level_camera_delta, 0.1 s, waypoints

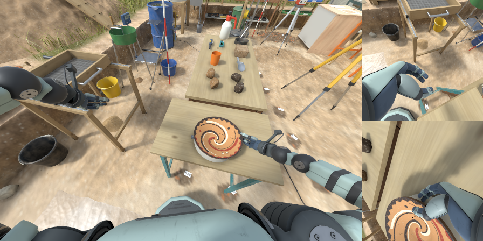R 343 588 339, -70 11 71, 37 90 22, 24, tips 13 24 104, 20 61 105, 5 61 105, -8 34 52. L -335 381 386, 59 61 53, 78 -59 -19, 22, tips 12 -22 104, 20 -56 105, 5 -56 105, -9 -34 55. Base. Head -6 52. Camera 1492, 1 80 60, 100 -1 0

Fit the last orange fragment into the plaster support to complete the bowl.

R521496500500500500498t500498500i500497500m500497500r500500503 L500500500500500500501t500500500m500500500r500500500 B500500500 E501499
